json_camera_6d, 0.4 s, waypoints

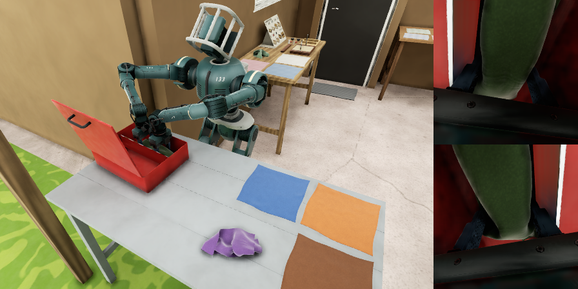R -365 3 1333, 2 79 61, -54 52 -66, 66. L -271 42 1285, 1 79 61, 54 -52 66, 66. Base. Camera 833, -2 -80 -60
{"right": {"position": [-0.365, 0.003, 1.333], "rotation": [0.843, 0.313, -0.438, -0.538, 0.523, -0.662], "gripper": 0.066}, "left": {"position": [-0.271, 0.042, 1.285], "rotation": [-0.845, -0.318, 0.430, 0.535, -0.522, 0.664], "gripper": 0.066}, "base": [0.000, 0.000, 0.000]}

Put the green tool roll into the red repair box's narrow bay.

{"right": {"position": [-0.369, -0.046, 1.297], "rotation": [0.843, 0.314, -0.437, -0.538, 0.519, -0.664], "gripper": 0.066}, "left": {"position": [-0.269, -0.004, 1.247], "rotation": [-0.845, -0.318, 0.430, 0.535, -0.522, 0.665], "gripper": 0.066}, "base": [0.000, 0.000, 0.000]}
